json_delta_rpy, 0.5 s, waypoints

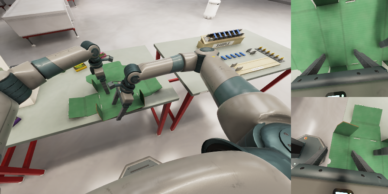R 476 37 21, -4 48 -88, 100 9 0, 102. L 699 76 18, 0 0 -100, -100 -8 0, 120. Base. Camera 128 -24 550, 58 -19 -79, -32 -95 0

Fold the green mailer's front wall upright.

{"right": {"position": {"x": 13.3, "y": 18.2, "z": 20.9}, "rotation": {"roll": 0.9, "pitch": -0.2, "yaw": 0.0}, "grip": 0.64}, "left": {"position": {"x": -0.9, "y": -0.8, "z": -15.7}, "rotation": {"roll": 0.0, "pitch": 0.0, "yaw": -0.1}}, "base": {"forward": 0.0, "left": 0.1, "turn_left": 0.0}}
